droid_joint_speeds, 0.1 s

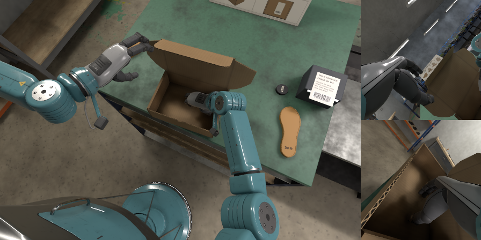R joints 59 13 -57 57 75 -59 -61, 574 -41 18, 17 -1 -99, 11 99 1, 62, tips 17 7 124, 22 84 125, 4 84 125. L joints 97 46 -96 133 10 -72 83, 520 101 298, 64 -9 -76, -71 28 -64, 68, tips 15 -5 124, 21 -88 125, 4 -89 125. Torso joints 359. Base. Camera 309 -160 707, 26 22 -94, 45 -89 -8

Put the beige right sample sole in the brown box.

[0.01, -0.02, 0.00, -0.05, 0.00, 0.00, -0.03, 0.40, -0.011, 0.005, 0.000, -0.010, -0.001, 0.009, 0.000, 0.000, 0.000, -0.01, 0.01, 0.00, 0.00, 0.00, 0.01, 0.00, 0.29, 0.000, 0.000, 0.000, 0.000, 0.000, 0.000, 0.000, 0.000, 0.000, 0.001, 0.000, 0.000, 0.00]
